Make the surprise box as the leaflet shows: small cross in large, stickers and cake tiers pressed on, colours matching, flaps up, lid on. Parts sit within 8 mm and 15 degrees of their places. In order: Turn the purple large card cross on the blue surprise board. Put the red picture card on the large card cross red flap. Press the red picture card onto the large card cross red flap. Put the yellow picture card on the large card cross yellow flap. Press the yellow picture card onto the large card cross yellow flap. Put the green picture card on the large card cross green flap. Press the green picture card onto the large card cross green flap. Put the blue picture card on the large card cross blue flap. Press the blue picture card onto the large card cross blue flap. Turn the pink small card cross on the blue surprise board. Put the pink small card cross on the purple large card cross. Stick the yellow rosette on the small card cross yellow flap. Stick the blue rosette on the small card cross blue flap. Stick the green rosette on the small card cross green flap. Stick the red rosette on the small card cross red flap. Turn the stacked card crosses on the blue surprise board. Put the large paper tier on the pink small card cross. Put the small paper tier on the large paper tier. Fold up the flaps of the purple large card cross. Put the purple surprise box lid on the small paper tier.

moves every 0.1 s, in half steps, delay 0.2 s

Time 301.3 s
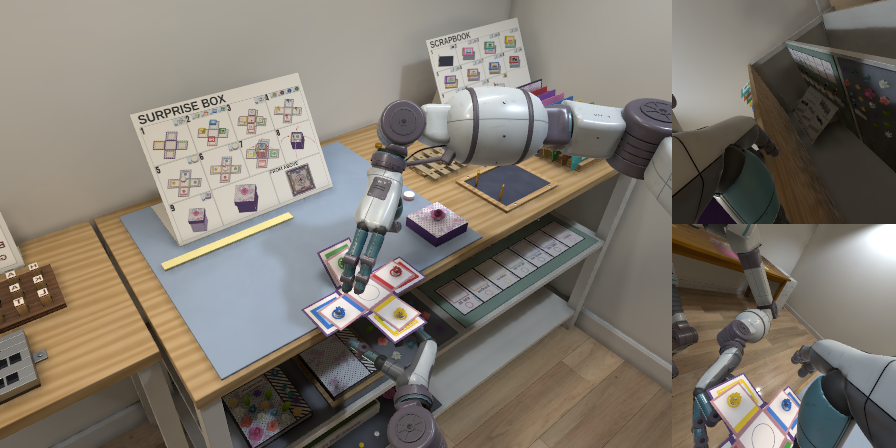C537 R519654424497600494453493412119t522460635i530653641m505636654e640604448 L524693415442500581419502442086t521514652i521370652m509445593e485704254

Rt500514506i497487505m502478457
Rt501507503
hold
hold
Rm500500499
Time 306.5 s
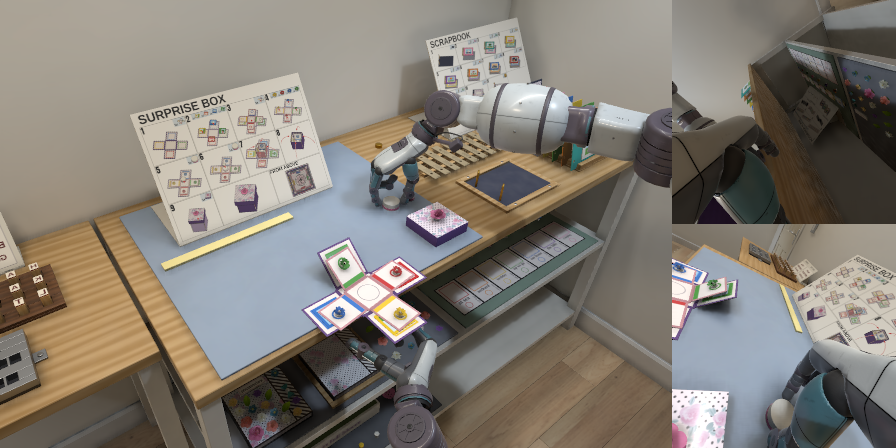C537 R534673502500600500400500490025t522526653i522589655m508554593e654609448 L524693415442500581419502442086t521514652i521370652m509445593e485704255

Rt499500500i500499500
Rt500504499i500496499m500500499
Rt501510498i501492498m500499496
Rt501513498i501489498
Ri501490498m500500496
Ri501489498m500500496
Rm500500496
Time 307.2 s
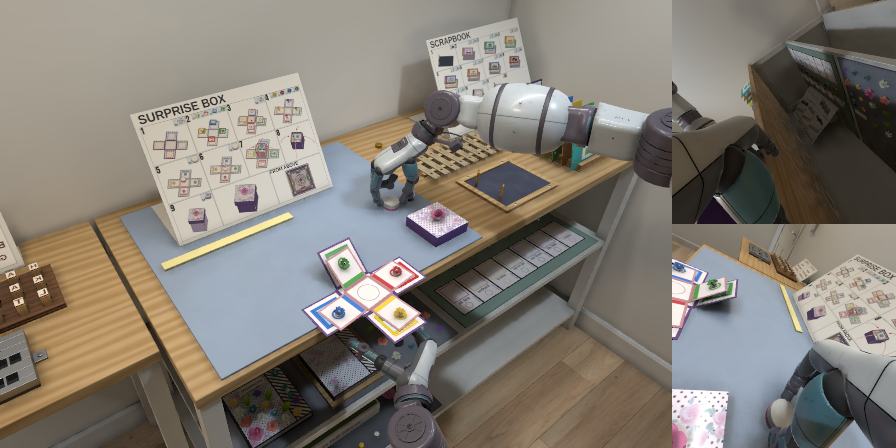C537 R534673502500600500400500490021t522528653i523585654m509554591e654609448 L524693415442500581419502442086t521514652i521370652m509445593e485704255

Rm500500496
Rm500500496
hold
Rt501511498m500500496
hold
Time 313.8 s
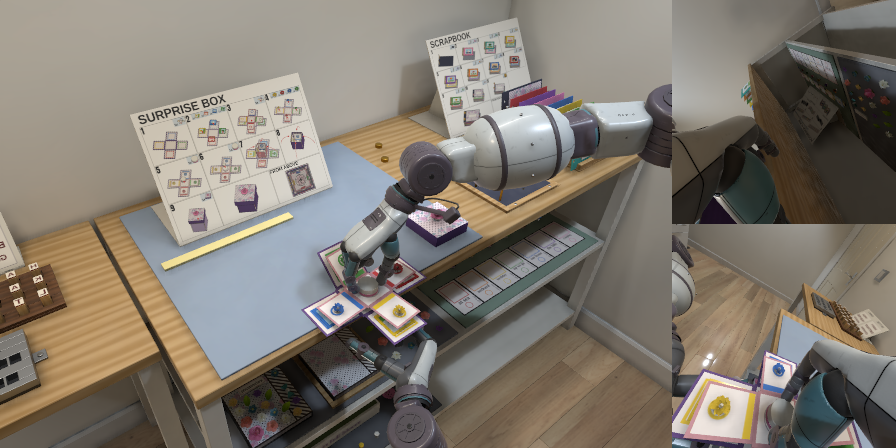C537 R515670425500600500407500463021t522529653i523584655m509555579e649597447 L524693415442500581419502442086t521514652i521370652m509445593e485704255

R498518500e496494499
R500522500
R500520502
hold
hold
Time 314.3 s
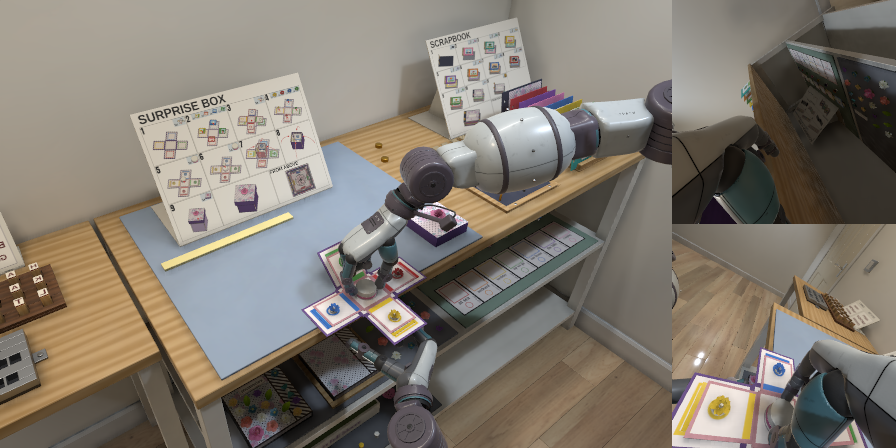C537 R515673425500600500404500471021t522529653i523584655m509555579e649595447 L524693415442500581419502442086t521514652i521370652m509445593e484704255

hold
R500510500
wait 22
R500508502t500510498i501490498m500501500
R500506502t500504499i500496499
Rt500499500i500501500m500499500
Rm500499500
R500504500
R500500500t500499500i500501500
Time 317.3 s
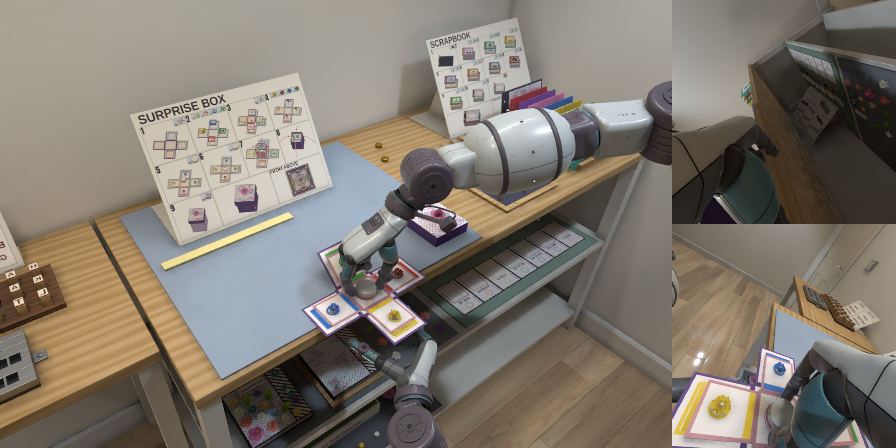C537 R515673425500600500404500471023t522527653i522586655m509555579e649596447 L524693415442500581419502442086t521514652i521370652m509445593e484704255

R500488500t500498500i500502500
R500470502t500494500i499507500m500500502
R503436504t500495500m500500507e511470494
R512412511t500498500m500498509e521466493
R535418532i500501500m500499509e546478494
R563448560m500500507e566498495
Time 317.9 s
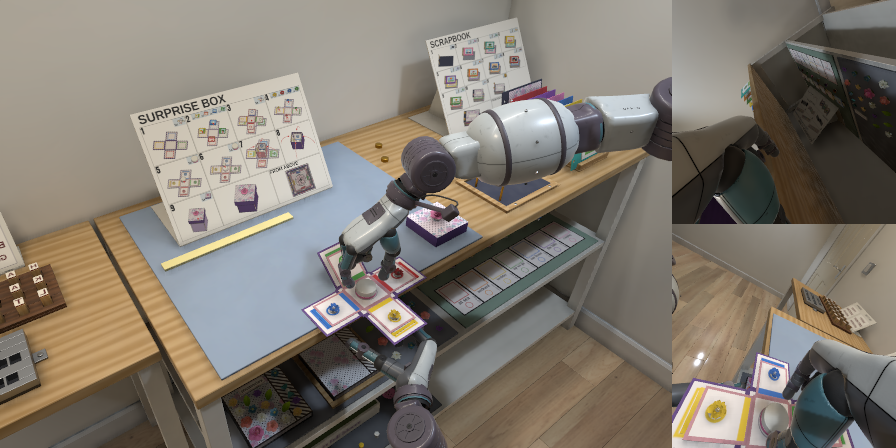C537 R515665426500600500404500471031t522522653i522592655m509554583e650594446 L524693415442500581419502442086t521514652i521370652m509445593e484704255

R576472582498504498500m500501505e578512495
R575482592498508498500e576516493
R564490598500518498500e561508491
R551494606500526500500e549504491
R536496612502532500500e529500494
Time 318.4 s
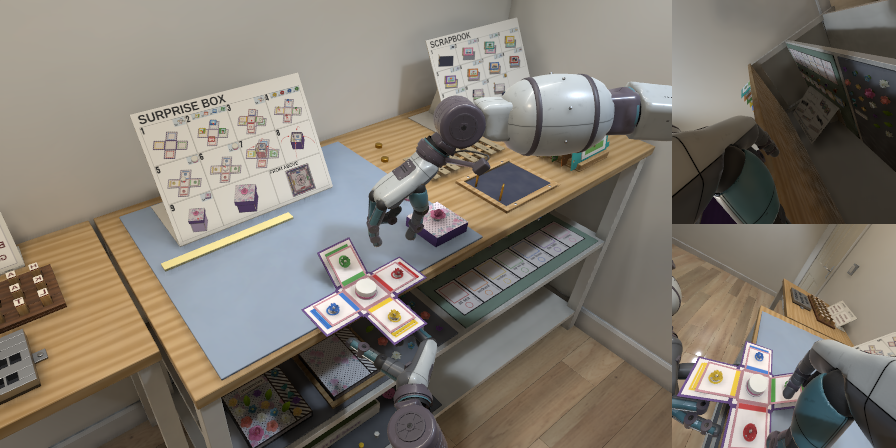C537 R531654443500600500403500474030t522523653i522593655m509554592e665592445 L524693416442500581419502442086t521514652i521370652m509445593e485703254

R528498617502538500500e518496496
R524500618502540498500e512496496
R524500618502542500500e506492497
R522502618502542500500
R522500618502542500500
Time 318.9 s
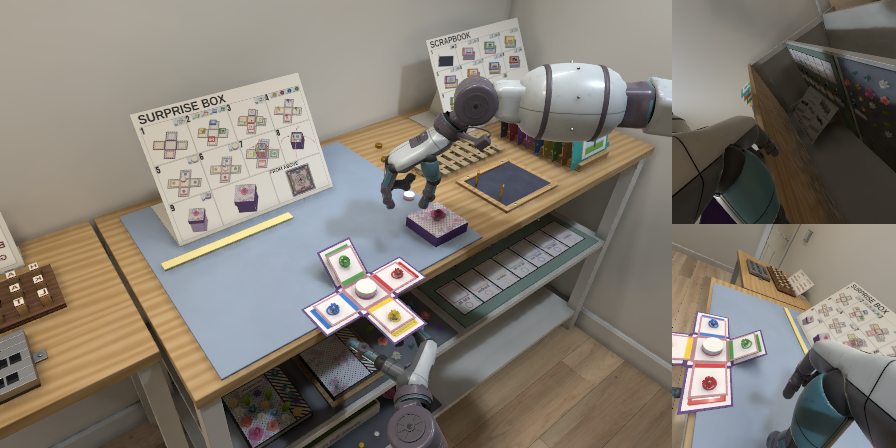C537 R539653472500600499400500505030t522523653i522593655m509554592e673593443 L524693415442500581419502442086t521514652i521370652m509445593e485704255

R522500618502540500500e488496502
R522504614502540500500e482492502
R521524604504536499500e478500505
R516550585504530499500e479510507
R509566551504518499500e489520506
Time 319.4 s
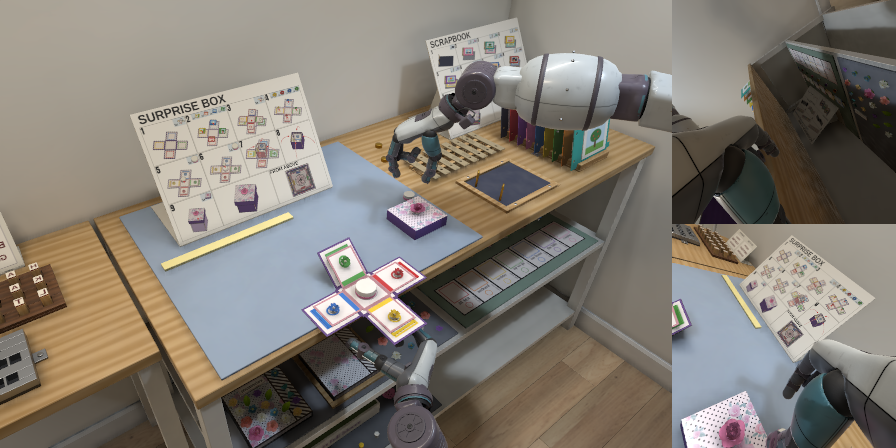C537 R545654501500600498408501539030t522523653i522593655m509554592e671592444 L524693415442500581419502442086t521514652i521370652m509445593e485704255

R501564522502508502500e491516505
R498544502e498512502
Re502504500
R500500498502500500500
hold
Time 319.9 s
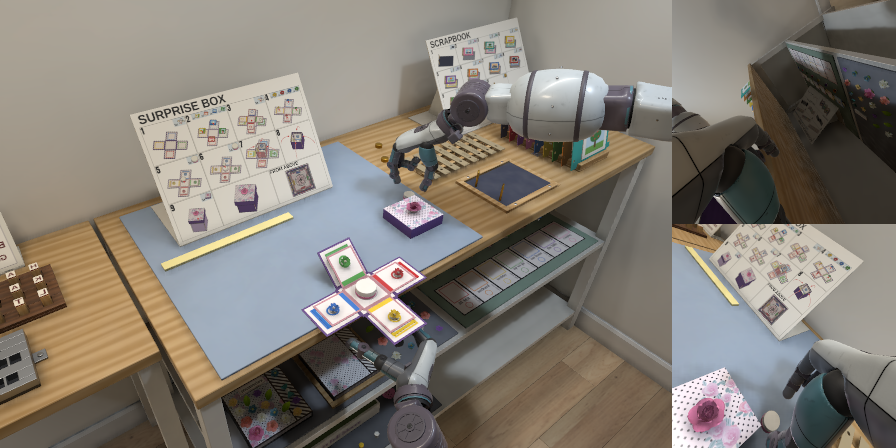C537 R546666511500600499413500549030t522523653i522593655m509554592e668595445 L524693415442500581419502442086t521514652i521370652m509445593e485704254

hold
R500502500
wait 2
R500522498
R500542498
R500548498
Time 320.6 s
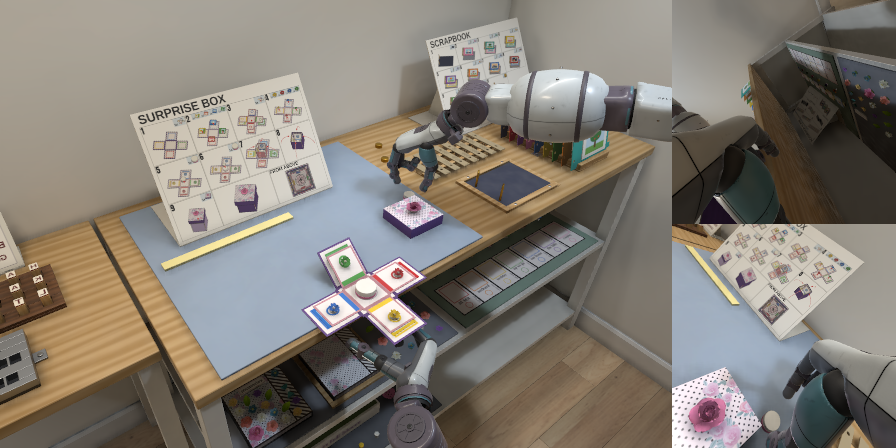C537 R546666511500600500413500549030t522523653i522593655m509554592e668595445 L524693415442500581419502442086t521514652i521370652m509445593e485704255

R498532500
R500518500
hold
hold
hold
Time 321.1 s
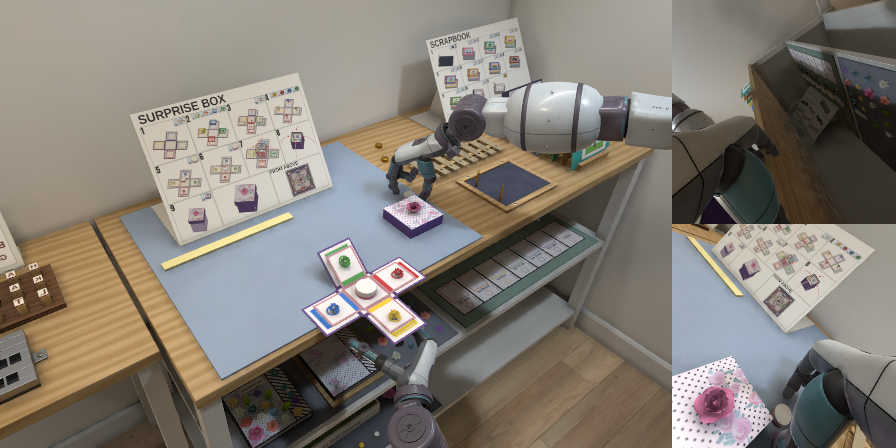C537 R546674510500600500413500549030t522523653i522593655m509554592e668599446 L524693415442500581419502442086t521514652i521370652m509445593e485704255

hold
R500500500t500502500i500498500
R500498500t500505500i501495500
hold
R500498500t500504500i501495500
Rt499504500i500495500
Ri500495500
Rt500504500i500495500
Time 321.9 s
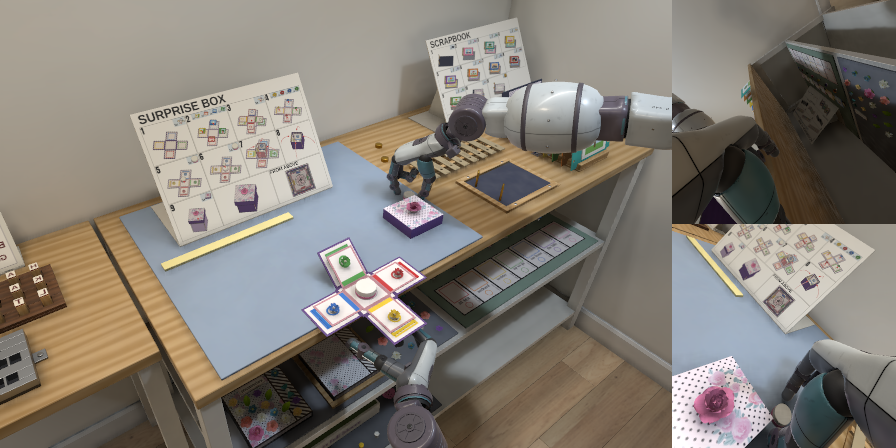C537 R546674510500600500413500549024t522527653i523589655m509554592e668599446 L524693415442500581419502442086t521514652i521370652m509445593e485704255

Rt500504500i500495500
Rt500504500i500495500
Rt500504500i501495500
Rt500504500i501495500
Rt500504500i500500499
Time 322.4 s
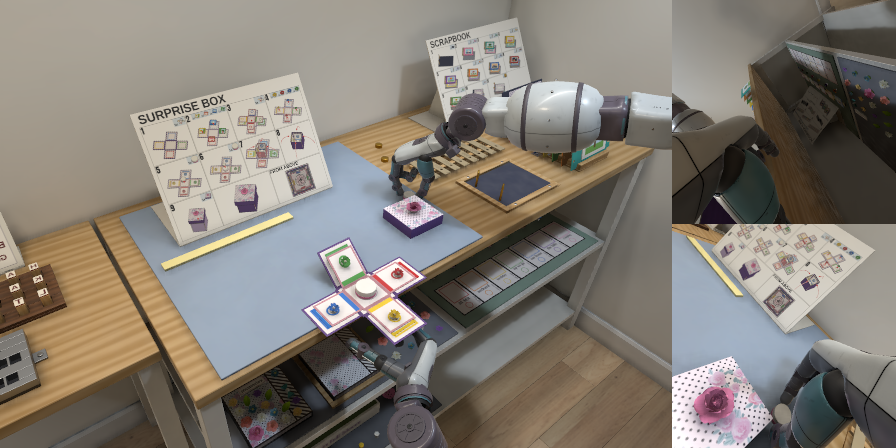C537 R546674510500600500413500549014t521533653i523581655m509554592e668599445 L524693415442500581419502442086t521514652i521370652m509445593e485704255

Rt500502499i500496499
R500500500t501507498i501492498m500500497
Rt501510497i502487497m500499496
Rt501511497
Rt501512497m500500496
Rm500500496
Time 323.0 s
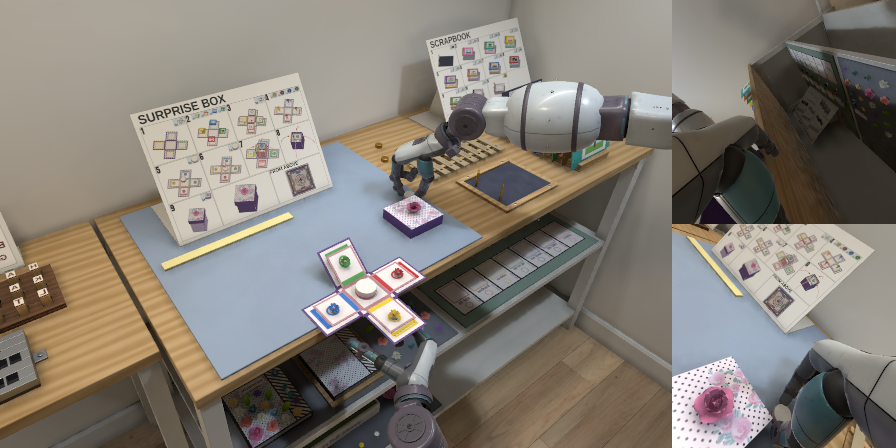C537 R546674510500600500413500549010t521535653i523578655m509554590e668599445 L524693415442500581419502442086t521514652i521370652m509445593e485704255

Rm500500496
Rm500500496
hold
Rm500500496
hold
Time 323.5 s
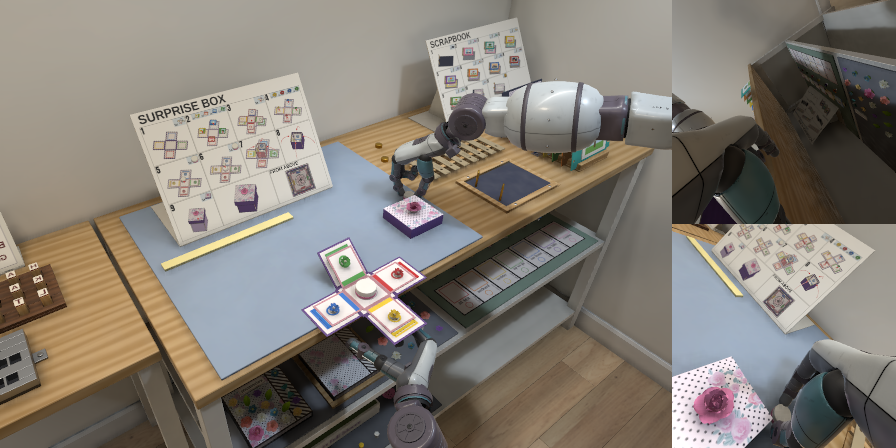C537 R546674510500600500413500549010t521536653i524578655m509554584e668599445 L524693415442500581419502442086t521514652i521370652m509445593e485704255

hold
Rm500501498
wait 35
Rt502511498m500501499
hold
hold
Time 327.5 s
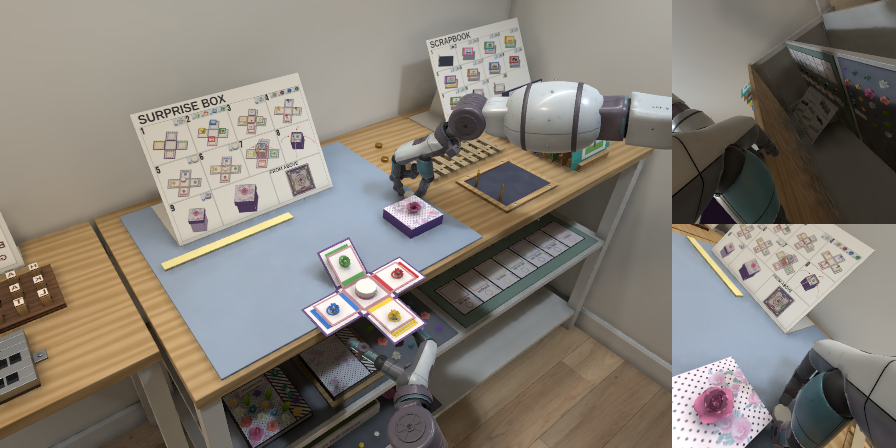C537 R546674510500600500413500549010t521536653i524578655m509555579e668599446 L524693415442500581419502442086t521514652i521370652m509445593e485704255

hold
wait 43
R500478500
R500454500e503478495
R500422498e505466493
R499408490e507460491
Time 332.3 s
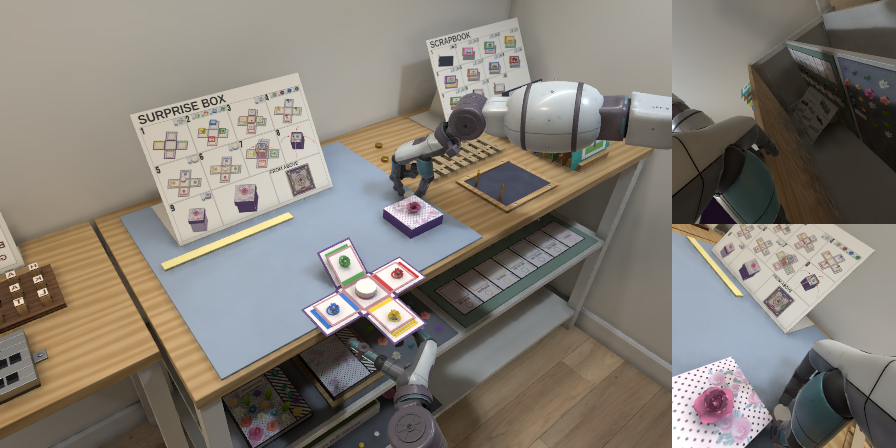C537 R546673510500600500413500549011t522536653i524578655m509556578e668599445 L524693415442500581419502442086t521514652i521370652m509445593e485704255

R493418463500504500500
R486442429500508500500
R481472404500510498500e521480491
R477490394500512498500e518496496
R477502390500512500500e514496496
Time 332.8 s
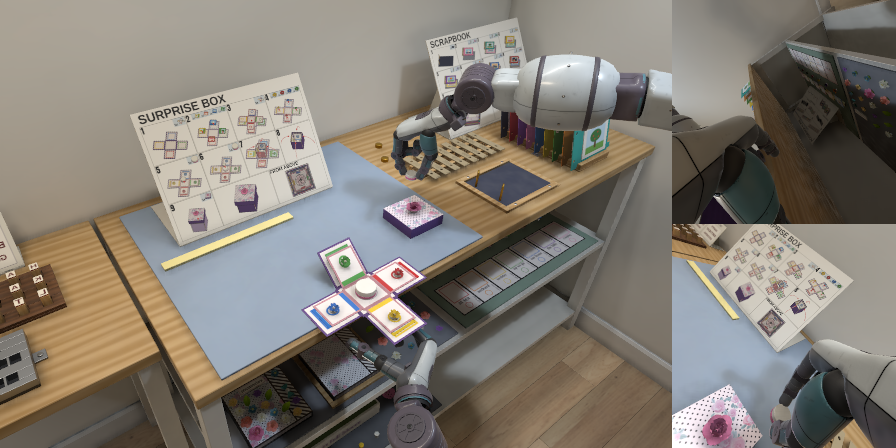C537 R545654503499600500414499551011t522536653i524578655m509556578e671590443 L524693415442500581419502442086t521514652i521370652m509445593e485704255

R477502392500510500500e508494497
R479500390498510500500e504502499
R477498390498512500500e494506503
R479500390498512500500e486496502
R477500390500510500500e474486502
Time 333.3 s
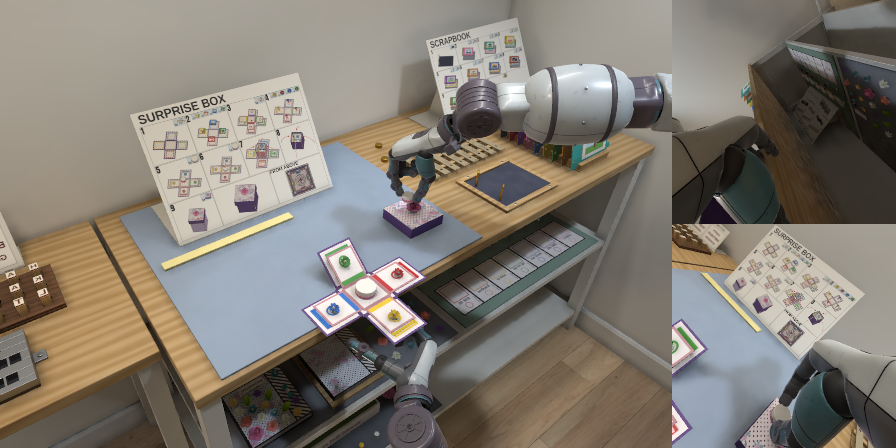C537 R540653476500600501419500559011t522536653i524578655m509556578e674589442 L524693415442500581419502442086t521514652i521370652m509445593e485704254

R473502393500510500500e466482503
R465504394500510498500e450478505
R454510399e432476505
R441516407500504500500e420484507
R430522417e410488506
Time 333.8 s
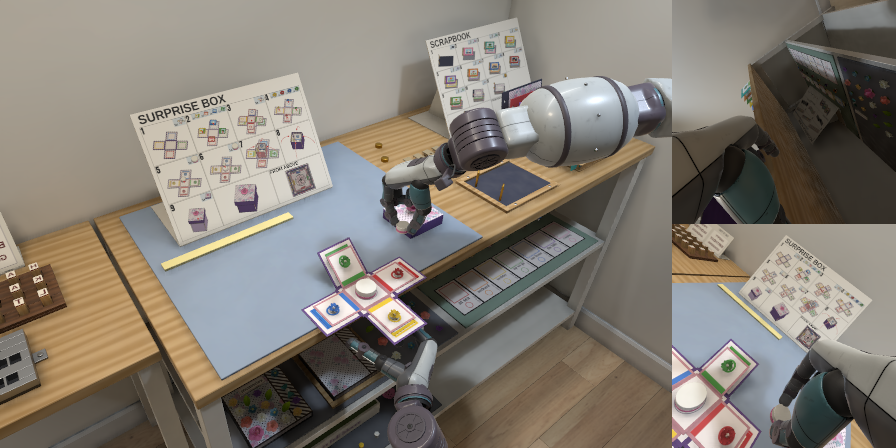C537 R534653448500600500426499567011t522536653i524578655m509556578e668586443 L524693415442500581419502442086t521514652i521370652m509445593e485704254

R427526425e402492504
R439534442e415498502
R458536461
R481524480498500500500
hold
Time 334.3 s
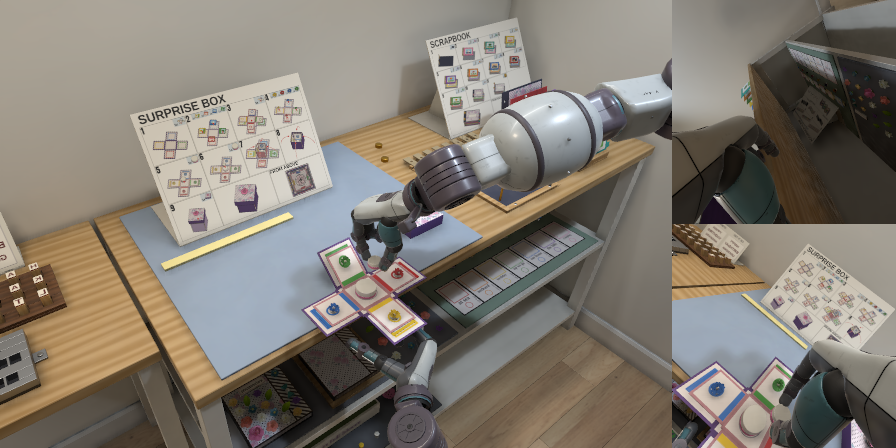C537 R518659428500600501427500569011t522536653i524578655m509556578e646583444 L524693415441500581419502441086t521514652i521370652m509445593e485704255

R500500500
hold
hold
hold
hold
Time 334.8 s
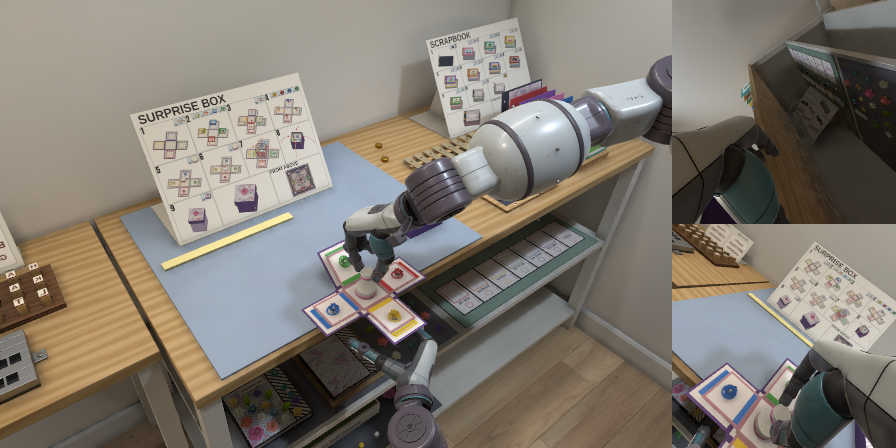C537 R515662426500600500427500569011t522536653i524578655m509556578e642584444 L524693415442500581419502442086t521514652i521370652m509445593e485704255

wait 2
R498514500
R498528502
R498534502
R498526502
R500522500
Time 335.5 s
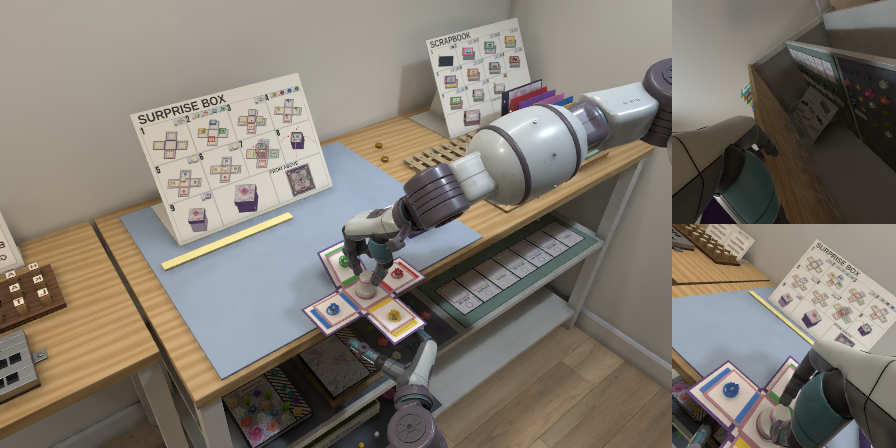C537 R515666426500600500427500569011t522536653i524578655m509556578e642586444 L524693415442500581419502442086t521514652i521370652m509445593e485704254

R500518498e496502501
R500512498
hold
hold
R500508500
